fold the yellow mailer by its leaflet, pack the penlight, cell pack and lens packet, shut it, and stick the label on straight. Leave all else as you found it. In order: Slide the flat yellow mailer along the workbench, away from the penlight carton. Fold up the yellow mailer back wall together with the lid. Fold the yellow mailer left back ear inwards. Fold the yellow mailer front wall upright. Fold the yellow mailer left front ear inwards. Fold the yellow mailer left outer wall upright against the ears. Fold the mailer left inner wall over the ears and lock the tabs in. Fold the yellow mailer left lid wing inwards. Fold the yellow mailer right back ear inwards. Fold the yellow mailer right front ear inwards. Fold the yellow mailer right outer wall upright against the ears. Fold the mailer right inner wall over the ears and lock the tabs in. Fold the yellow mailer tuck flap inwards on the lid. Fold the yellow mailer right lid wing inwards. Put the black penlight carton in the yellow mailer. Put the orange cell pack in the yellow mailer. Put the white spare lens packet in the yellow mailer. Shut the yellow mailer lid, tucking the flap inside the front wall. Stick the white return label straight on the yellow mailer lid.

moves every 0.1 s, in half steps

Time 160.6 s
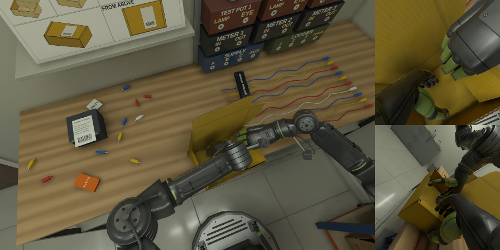C565 R551675309469594514410476464048t515512624i521576625m504575625r487572621l472575609e642647266 L528676295512595471537469412070t514496625i521410625m504410625r488410621l473409609e468615244

Rt499517498i500496500m500498500 Li502500501
Rt499515499i500498500m500499500
Rt498512499i500499500m500501500
Rt498511499i500501500
R494502499500498497500t499523496i500495499m500498499
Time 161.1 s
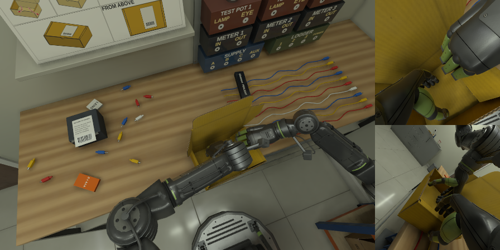C565 R551675309470594514410476464048t515512624i521576625m504575625r487572621l472575609e642647266 L528676295512595471537469412070t514496625i521411626m504410625r488410621l473409609e468615244

R497504500500498493500t499524496i500493499m500497499
R499506498500500490500t499525496i500491499m500496499r500499500l500499500
R498506497499500488500t499524496m500497500 Li502500500
R496506498499498488500t500523496i500492499m500497500
R495508496499498488500t501522495
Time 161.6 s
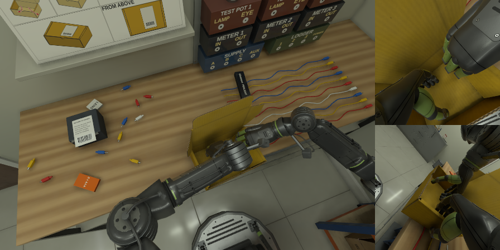C565 R553677309480597514408486464035t514521624i521571625m504571624r487571621l472574609e641645269 L528676295512595471537469412070t514496625i521411625m504410625r488410621l473409609e468615244

R497510495499498488500t501521495i500493499
R497510495499498488500t501521495
R497508495499498488500t502525493i499489497m500494499r500495500l500495500
R498506494497498490500t502525493m500493499l500494500
R498506494497500492500t503525493i500490498m500494499r500495500
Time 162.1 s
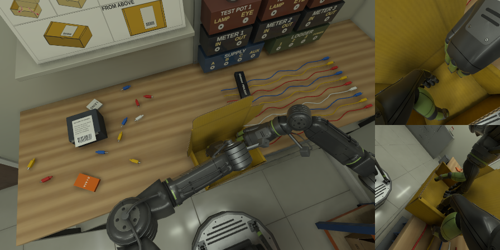C565 R554678310491599514407497463023t512528622i521565624m504565623r487567621l472570610e639643272 L528676295512595471537469412070t514496625i521411625m504410625r488410621l473409609e468615244

R498504494499500491500t504526492i500490498m500495499r500497500l500496500
R499502496t504526491i500489497
R501502494t504527490i500487496m500494498
R501502494t504528490
R501500494t505531488i499484495m500491497r500496500l500498500
